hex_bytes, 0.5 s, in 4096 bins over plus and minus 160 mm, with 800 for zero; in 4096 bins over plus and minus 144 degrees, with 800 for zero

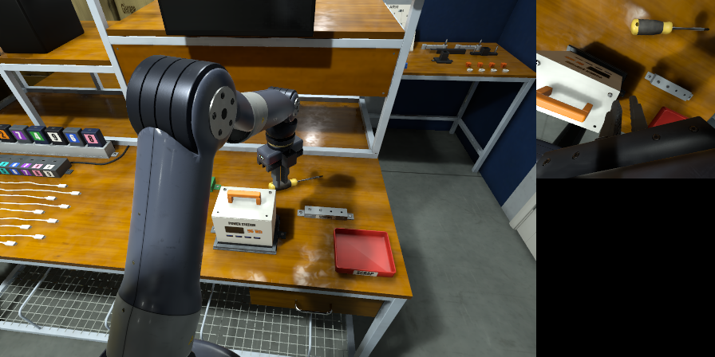R 19 536 564, 0 100 -1, 80 1 60, 16. Base. Camera 710, -2 68 73, 100 3 0

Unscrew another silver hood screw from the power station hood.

8666BF8218017FFA2BDBD800800800
